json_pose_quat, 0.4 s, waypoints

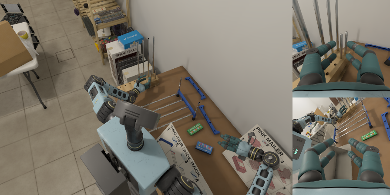R 452 -210 302, -10 92 -38, 74 -18 -64, 34, tips 19 -25 131, 19 25 131, -19 25 131, -19 -25 132. L 533 481 124, 96 26 0, 26 -96 1, 24, tips 18 20 131, 19 -20 131, -19 -20 131, -19 20 131. Base. Camera -133 -288 1273, 38 45 -81, 75 -66 -1
{"right": {"position": [0.452, -0.210, 0.302], "rotation": [0.525, -0.745, -0.364, -0.191], "gripper": 0.034, "thumb": [0.019, -0.025, 0.131], "index": [0.019, 0.025, 0.131], "middle": [-0.019, 0.025, 0.131], "ring": [-0.019, -0.025, 0.132]}, "left": {"position": [0.533, 0.481, 0.124], "rotation": [0.091, -0.700, -0.096, -0.701], "gripper": 0.024, "thumb": [0.018, 0.020, 0.131], "index": [0.019, -0.020, 0.131], "middle": [-0.019, -0.020, 0.131], "ring": [-0.019, 0.020, 0.131]}, "base": [0.000, 0.000, 0.000]}

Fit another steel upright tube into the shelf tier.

{"right": {"thumb": [0.019, -0.026, 0.131], "index": [0.019, 0.026, 0.131]}, "left": {"position": [0.581, 0.493, 0.126], "rotation": [0.095, -0.698, -0.092, -0.704], "gripper": 0.025, "middle": [-0.019, -0.021, 0.131]}}
